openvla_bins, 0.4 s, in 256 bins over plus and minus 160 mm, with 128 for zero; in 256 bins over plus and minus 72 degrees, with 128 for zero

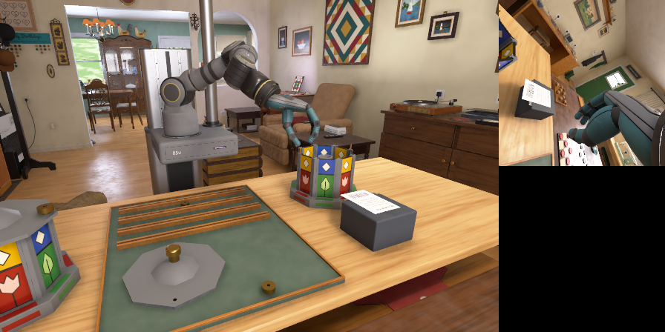R 120 -58 647, 22 97 -3, 90 -22 -37, 17, tips 12 24 104, 18 54 105, 3 55 105. Base. Camera 381, -2 -95 -32

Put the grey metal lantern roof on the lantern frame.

51 160 38 116 182 137 54 128 128 128 128 128 128 128 128 128 128 128 128
